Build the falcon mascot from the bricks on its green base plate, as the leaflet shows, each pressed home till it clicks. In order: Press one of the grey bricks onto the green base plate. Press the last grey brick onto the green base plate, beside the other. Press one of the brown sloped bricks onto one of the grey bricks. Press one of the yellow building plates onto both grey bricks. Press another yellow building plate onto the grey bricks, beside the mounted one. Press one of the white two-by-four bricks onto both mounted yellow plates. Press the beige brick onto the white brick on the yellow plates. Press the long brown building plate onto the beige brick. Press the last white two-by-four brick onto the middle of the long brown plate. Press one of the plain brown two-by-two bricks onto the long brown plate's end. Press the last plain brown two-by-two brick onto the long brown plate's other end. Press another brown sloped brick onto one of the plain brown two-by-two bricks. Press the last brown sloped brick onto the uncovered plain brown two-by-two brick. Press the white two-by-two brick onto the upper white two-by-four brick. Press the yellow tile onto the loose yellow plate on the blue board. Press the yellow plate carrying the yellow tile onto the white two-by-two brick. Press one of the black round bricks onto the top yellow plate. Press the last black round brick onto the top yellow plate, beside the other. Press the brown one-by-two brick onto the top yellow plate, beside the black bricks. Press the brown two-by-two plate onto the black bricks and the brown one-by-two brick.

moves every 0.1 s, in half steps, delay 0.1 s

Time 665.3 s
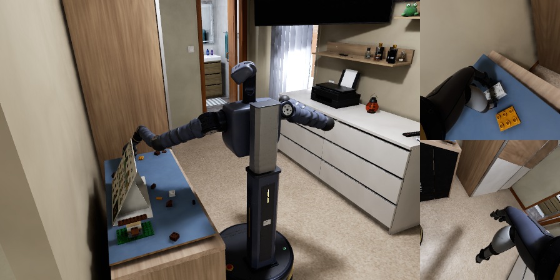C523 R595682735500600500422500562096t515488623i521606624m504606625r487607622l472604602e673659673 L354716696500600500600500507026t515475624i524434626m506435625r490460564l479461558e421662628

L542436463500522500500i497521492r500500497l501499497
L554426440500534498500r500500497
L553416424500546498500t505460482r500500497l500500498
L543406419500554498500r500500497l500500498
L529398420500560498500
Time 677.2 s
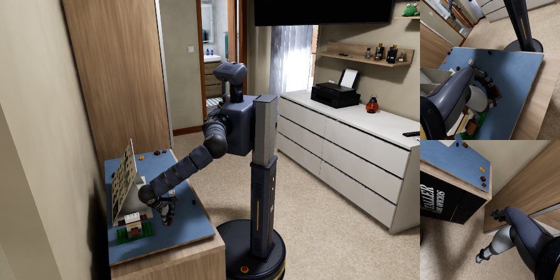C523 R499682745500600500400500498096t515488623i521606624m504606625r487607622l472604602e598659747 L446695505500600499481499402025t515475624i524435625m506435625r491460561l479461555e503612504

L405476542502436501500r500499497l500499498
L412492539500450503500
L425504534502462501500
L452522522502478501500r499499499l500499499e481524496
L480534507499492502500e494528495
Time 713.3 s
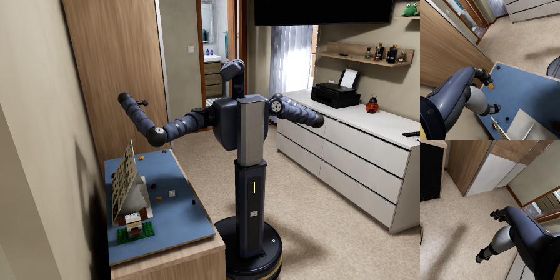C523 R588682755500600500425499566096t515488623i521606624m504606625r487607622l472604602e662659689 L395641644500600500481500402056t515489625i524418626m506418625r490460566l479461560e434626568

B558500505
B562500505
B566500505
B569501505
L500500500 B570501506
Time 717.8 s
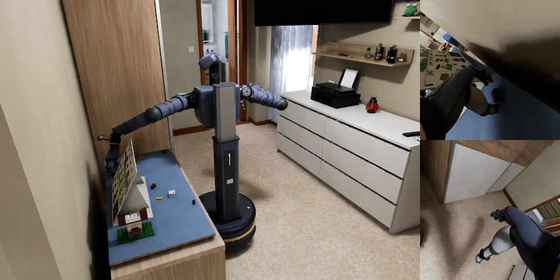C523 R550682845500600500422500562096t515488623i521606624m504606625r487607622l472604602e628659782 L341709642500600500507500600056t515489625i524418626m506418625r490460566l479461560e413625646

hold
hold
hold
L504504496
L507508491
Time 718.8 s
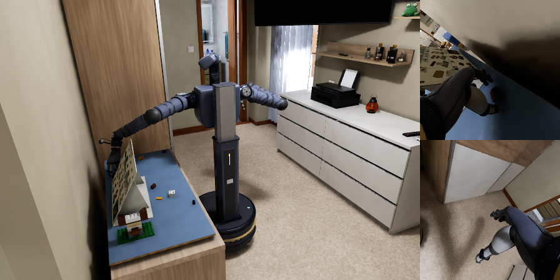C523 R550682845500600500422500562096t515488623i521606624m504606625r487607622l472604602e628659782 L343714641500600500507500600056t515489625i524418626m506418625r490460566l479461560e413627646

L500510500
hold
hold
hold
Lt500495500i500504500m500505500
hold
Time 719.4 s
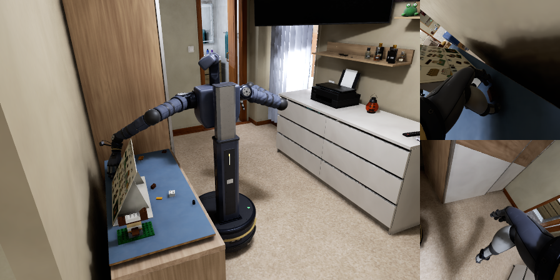C523 R550682845500600500422500562096t515488623i521606624m504606625r487607622l472604602e628659782 L343716640500600500507500600056t515489625i524418626m506418625r490460566l479461560e412628646

Lt500495500i500505500m500505500
Lt500496500i500506500m500505500
Lt500496500i500506500m500505500
Lt500496500i500507500m500505500
Lt500496500i500507500m500505500
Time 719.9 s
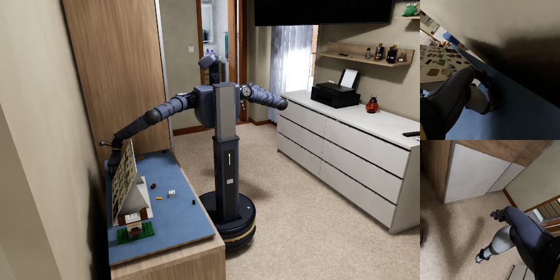C523 R550682845500600500422500562096t515488623i521606624m504606625r487607622l472604602e628659782 L343716641500600500507500600040t515481625i524427626m506427625r490460566l479461560e412628646

Lt500496500i500507500m500505500
Lt500495500i500507500m500505500
Lt500495500i500507500m500505500
Lt500500499i500502499m500505500
Lt500491498i499506498m500503499
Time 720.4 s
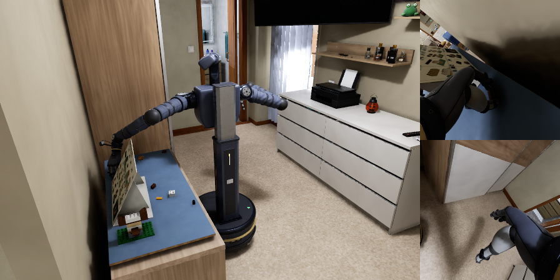C523 R550682845500600500422500562096t515488623i521606624m504606625r487607622l472604602e628659782 L343716640500600500507500600029t515478625i524435627m506434626r490460566l479461560e412628646

Lt502474493i498513496m500509496r500500498l500500498
Lt504460485i497519493m499515492r500500497
L500484500500498500500t505458483i496521492m499518492r500500497l501500497
L500454500t505459482i496523491m499519491r500500497
L498420504500498500500r500500497l501500498
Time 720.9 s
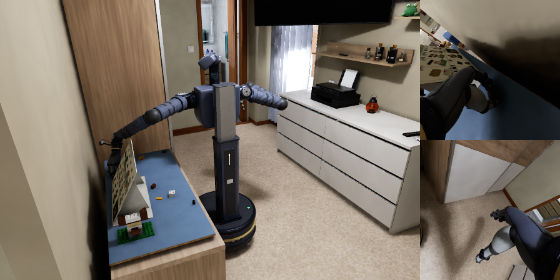C523 R550682845500600500422500562096t515488623i521606624m504606625r487607622l472604602e628659782 L343714641500600500506500600025t515476624i523436626m506435625r490460563l479461557e412628646

L499388508500494500500r500500497l500500498
L494372524500492500500r500500497l500500498
L489372545500492500500e498458506
L481388569500490500500r500499497l500499498e477472516
L474412590500490498500e454478527
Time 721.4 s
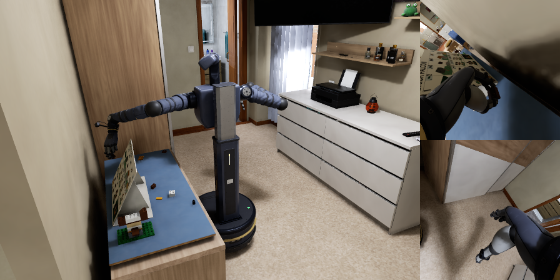C523 R550682845500600500422500562096t515488623i521606624m504606625r487607622l472604602e628659782 L341683647499600500500500600025t515475624i525436626m507435625r490460559l479461554e415616646

L470442598500492498500e441466540
L472468592500494500500t506459482r500499499l500499498e441458546
L479490576500496500500e451464543
L486502555e462472537
L492508533502498500500r499499499e476482526
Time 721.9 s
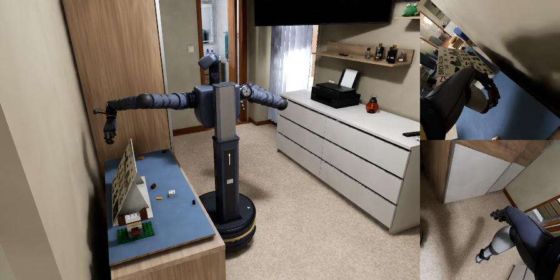C523 R550683845500600500422500562096t515488623i521606624m504606625r487607622l472604602e628659782 L334672670500600499495500600025t515475624i525436626m507435625r490459557l478459551e402607655

L497504514
hold
hold
L500500498
hold
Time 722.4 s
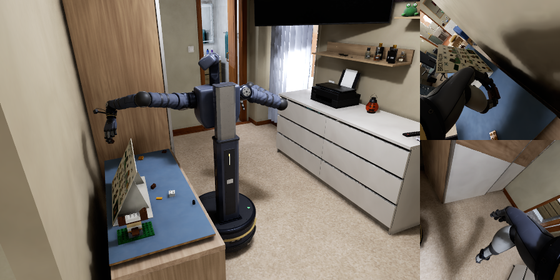C523 R550682845500600500422500562096t515488623i521606624m504606625r487607622l472604602e628659782 L334673673500600500494500600025t515475624i525436626m507435625r490458556l478459551e399605659

hold
L500500500 B496500500
B487500499
B477500498
L504498494500500500500 B468500497
B460500497
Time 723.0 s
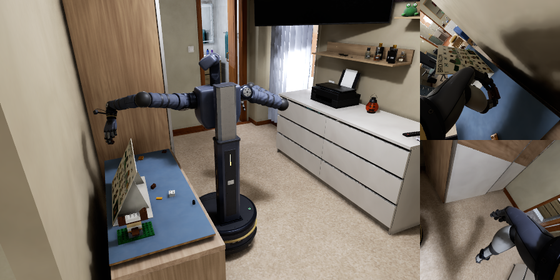C523 R552683841500600500422500563096t515488623i521606624m504606625r487607622l472604602e630659777 L335673670500600500494500600025t515475624i525436626m507435625r490458556l478459551e401605654

B452500496
L500500498t507459482r500499500 B446500496
B440500495
B436500495
B433500494
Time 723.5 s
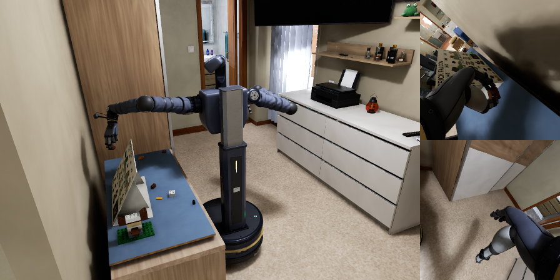C523 R563683815500600500423500564096t515488623i521606624m504606625r487607622l472604602e640659751 L344673647500600500495500600025t516476624i525436626m507435625r490457556l478459551e409605631

B431500494
B430501494
B430501495
B433500496
B436500497
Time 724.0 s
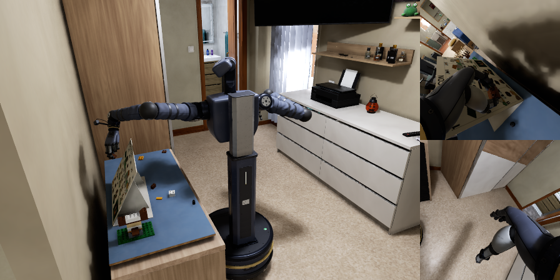C523 R579682779500600500424500565096t515488623i521606624m504606625r487607622l472604602e654659713 L356673615500600500498500600025t516476624i525436626m507435625r490457556l478459551e420605598

B441500496
B447500495
B454500496
B461500497
B470500498
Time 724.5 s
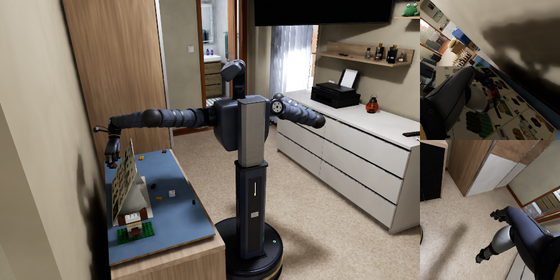C523 R590682749500600500425499566096t515488623i521606624m504606625r487607622l472604602e664659683 L365673588500600500499500600025t516476624i525436626m507435625r490457556l478459551e429605571

B479500498
B488500499
B494500501
B490500506
B478500512
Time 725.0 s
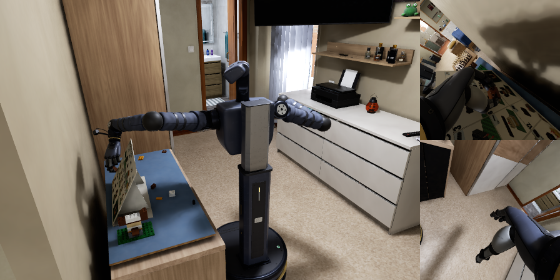C523 R594682739500600500426500567096t515488623i521606624m504606625r487607622l472604602e668659672 L368673580500600500499500600025t516476624i525436626m507435625r490457556l478459551e432605562

B465500518
B455499523
R501496494 L503500490 B447499528
B440498530
B436498531
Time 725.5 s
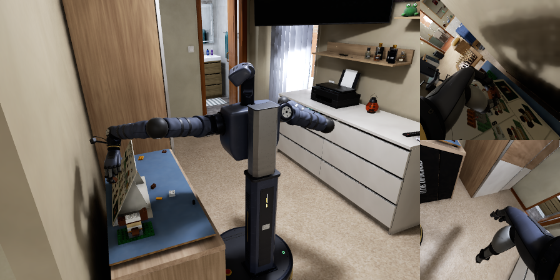C523 R592682724500600500421500561096t515488623i521606624m504606625r487607622l472604602e670659663 L378673549500600500492500600025t516476624i525436626m507435625r490457556l478459551e444605535

B435498532
B437498530
B442498529
B449499525
B457499520
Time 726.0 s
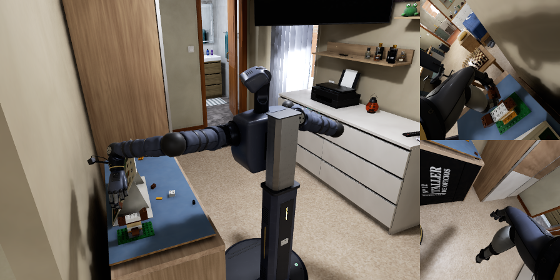C523 R592682697500600500414499551096t515488623i521606624m504606625r487607622l472604602e677659646 L400673498500600500481500598025t516476624i525436626m507435625r490457556l478459551e467605493

B468500515
R500502502 L497500506 B480500510
hold
hold
hold
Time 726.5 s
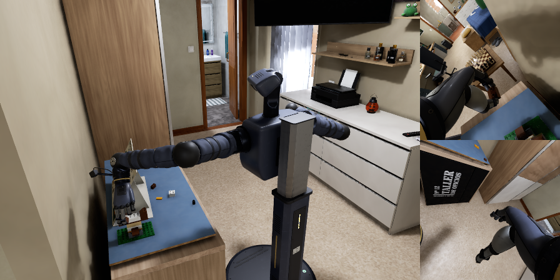C523 R594682685499600500412499547096t515488623i521606624m504606625r487607622l472604602e681659638 L412673477500600500476499597025t516476624i525436626m507435625r490457556l478459551e478605475

hold
hold
hold
hold
hold
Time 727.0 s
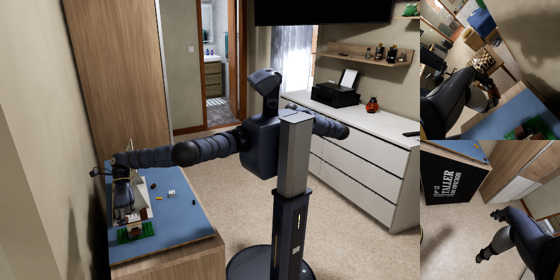C523 R593682686500600500412500547096t515488623i521606624m504606625r487607622l472604602e681659638 L411673478500600500476500597025t516476624i525436626m507435625r490457556l478459551e478605475

hold
hold
L485516528500498500500
L469534561500494500500
L451544589500488500500
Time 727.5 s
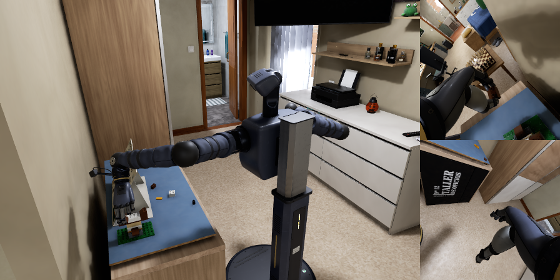C523 R593682686499600500412499547096t515488623i521606624m504606625r487607622l472604602e681659638 L410674480500600500475500597025t516476624i525436626m507435625r490457556l478459551e476606476

L446544602500486500500
L450538599500488500500
L460532580500492500500
L474532549500494500500
L487534523t504459482
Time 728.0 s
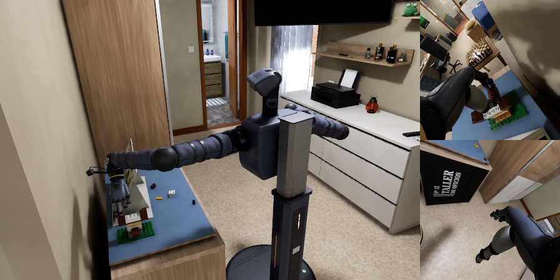C523 R593682686500600500412500547096t515488623i521606624m504606625r487607622l472604602e681659638 L397685504500600500466500594025t516476624i525436626m507435625r490457556l478459551e456617490

L495522507
L500506500
hold
hold
L502502498500496502500
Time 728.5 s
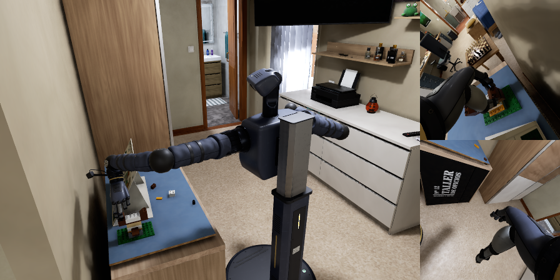C523 R593682686500600500412500547096t515488623i521606624m504606625r487607622l472604602e681659638 L396690507500600500464500593025t516475624i525436626m507435625r490457556l478459551e453619493

L504504496500492502500
L502504496
L502504498
L500506500
L500506500
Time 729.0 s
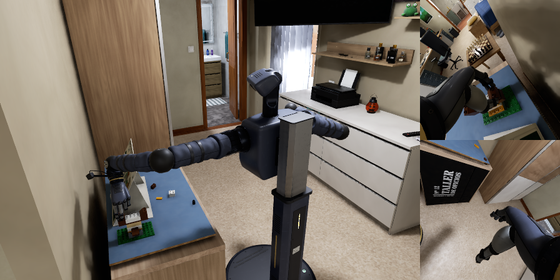C523 R593682686500600500412500547096t515488623i521606624m504606625r487607622l472604602e681659638 L396691506499600500461500592025t516475624i525436626m507435625r490457556l478459551e453619493

L500506500
L500506500
L500510500
L500514500
L500518500
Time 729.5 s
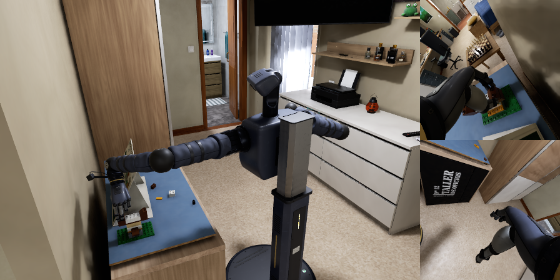C523 R593682686500600500412500547096t515488623i521606624m504606625r487607622l472604602e681659638 L396692506499600500461500592025t516476624i525436626m507435625r490457556l478459551e453620493

L500522500
L500520500
hold
L500514502
L500508502
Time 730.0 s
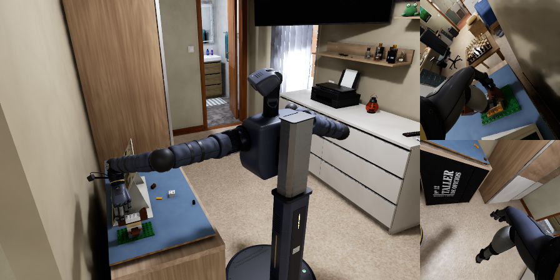C523 R594683686499600500412499547096t515488623i521606624m504606625r487607622l472604602e681659638 L396693506498600500461500592025t516476624i525436626m507435624r490457556l478459551e452620493

L500506500
L500506500
L500504502
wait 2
L500504500t502478494i498512497m499510497
L500502500t501500500i500501500m500501500
L500498500t500501500i500499500m500499500
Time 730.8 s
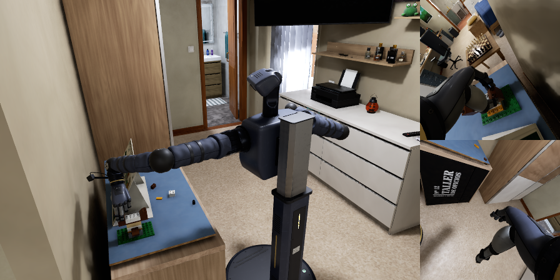C523 R593682686500600500412500547096t515488623i521606624m504606625r487607622l472604602e681659638 L396693506499600500461500592025t516476624i525436626m507435625r490457556l478459551e453620493

L500492500t500502500i500497500m500497500
L500466500500502500500t500502499i500496499m500496499
L500434502500508500500t500505499i500491499m500492499r500501502l500501501
L504402502500522500500t499512499i499485499m500485500r500502504l501503503
L505380505500538500500t499510500i499487500m499488501r500501503l501502505e531446479
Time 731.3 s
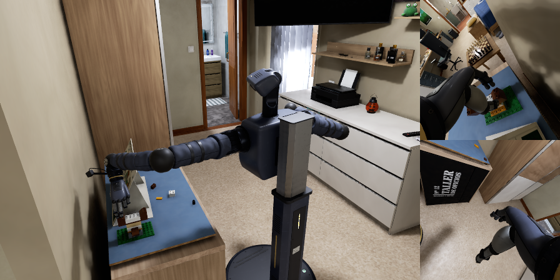C523 R593682686500600500412500547096t515488623i521606624m504606625r487607622l472604602e681659638 L396685507499600500463500593035t516480624i525430625m507429624r490457557l478459551e454618491

L509370511500550500500t500505500r500501506e538418484
L514370522498556500500e545400493
L518376536500560500500r500501505l500500502e554388502
L525384547500564500500r500500502e563388509
L533396560500568500500r500500502l500500502e560418503
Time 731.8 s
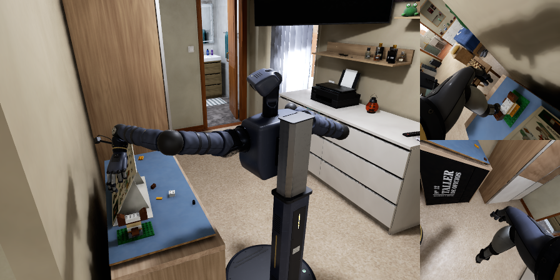C523 R593682686500600500412500547096t515488623i521606624m504606625r487607622l472604602e681659638 L399652511499600500508500600057t515489624i524417625m506418625r490460564l479461556e465596488

L540410571500570498500e552458490
L545430582502570498500l501500502
L548448588502570498500
L551466595500572500500
L553482599500574500500
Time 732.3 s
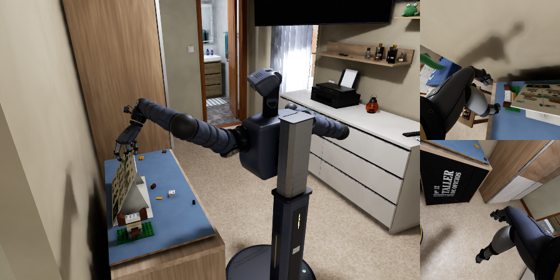C523 R593682686500600500412500547096t515488623i521606624m504606625r487607622l472604602e681659638 L410630531500600500567500574056t516489624i524417625m506418625r490460566l479461559e477584487

L555500601502574498500
L553516599502574498500
L549534594502574498500
L548548590502574498500
L544564586502574498500t499500501
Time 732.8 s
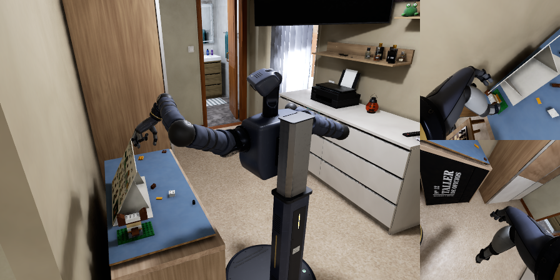C523 R593682686500600500412500547096t515488623i521606624m504606625r487607622l472604602e681659638 L425631558499600499599501514056t516489624i524417625m506418625r490460566l479461559e474591484

L541578577502574498500
L536590569502572498500
L532600558502572498500
L526610549502570498500
L522616539502568498500
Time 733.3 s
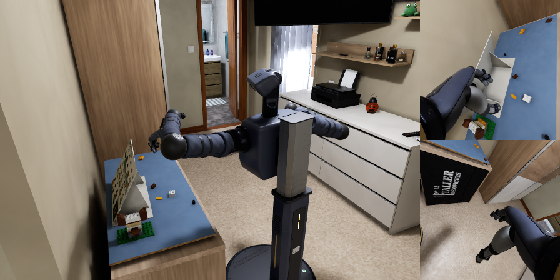C523 R593682686500600500412500547096t515488623i521606624m504606625r487607622l472604602e681659638 L435652577499600499585500448057t515489625i524417625m506418625r490460566l479461559e467603484

L515624530502566498500
L509628523502562498500
L506630515502556500500
L505628509502550500500
L504614504500540500500
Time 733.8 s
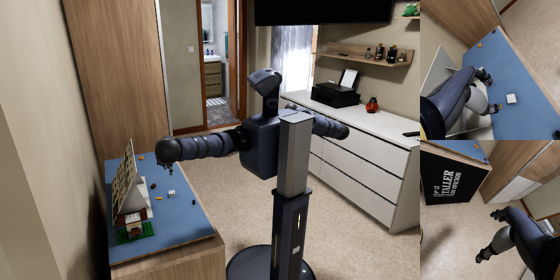C523 R593682686500600500412500547096t515488623i521606624m504606625r487607622l472604602e681659638 L439684585500600500541500409056t515489625i524417625m506418625r490460566l479461559e459608488

L500598500500530500500
L500576500500520500500
L500556500500510500500
L500530500
hold
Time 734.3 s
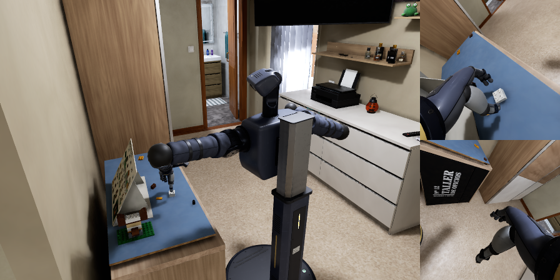C523 R593682686500600500412500547096t515488623i521606624m504606625r487607622l472604602e681659638 L440708586500600500517500401056t515489625i524417625m506418625r490460566l479461559e451616496

hold
hold
hold
L500512500t500497500i500504500m500504500
L500526500t500496500i500505500m500505500
L500530500i500505500m500505500
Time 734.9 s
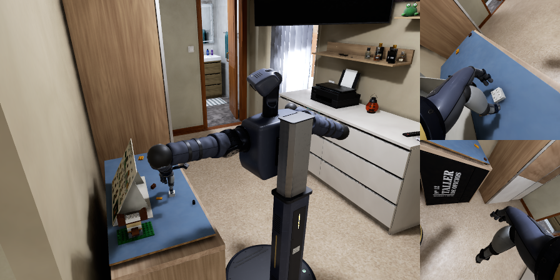C523 R593682686500600500412500547096t515488623i521606624m504606625r487607622l472604602e681659638 L440710586500600500517500401055t515489625i524418625m506418625r490460566l479461559e450617496

L500526498t500496500i500505500m500505500
L500516500t500496500i500505500m500505500
L500508500t500496500i500505500m500505500
L500504500t500495500i500505500m500505500
Lt500495500i500505500m500505500
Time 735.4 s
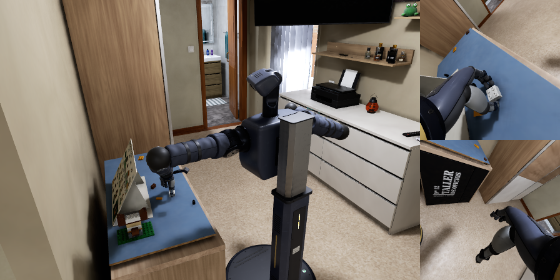C523 R593682686500600500412500547096t515488623i521606624m504606625r487607622l472604602e681659638 L440716586500600500517500401041t515482625i524427625m506427625r490460566l479461559e449620498

Lt500494500i500505500m500505500
Lt500494500i500505500m500505500
Lt500494500i500506500m500505500
Lt500492498i499504499m500504499
Lt502476493i498510497m500510496r500500497l500499498
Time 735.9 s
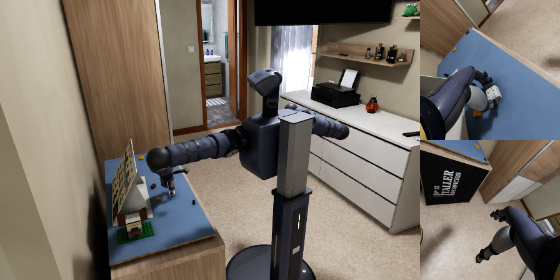C523 R593682686500600500412500547096t515488623i521606624m504606625r487607622l472604602e681659638 L440716586500600500517500401029t515477625i524433626m506433626r490460566l479461559e449621498

L500496500t504463485i497517494m499516492l500500497
L500470498t505459482i497520493m499519491r500500497l501500497
L502438496i498522492m499521490r500500497l501499498
L509402489500498500500i498522492r500500497l501499498
L514380480500496500500r500500497l500500498e556428454
